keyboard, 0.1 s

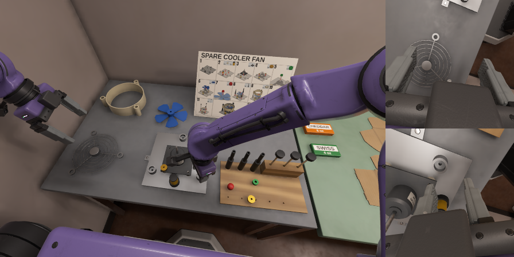R 26 574 230, -1 100 0, 40 1 -92, 41. L -348 408 308, 38 93 1, 3 -1 -100, 94. Base. Head 8 54. Camera 681, 0 81 59, 100 0 0

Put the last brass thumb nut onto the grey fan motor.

R> d22 f5 s7
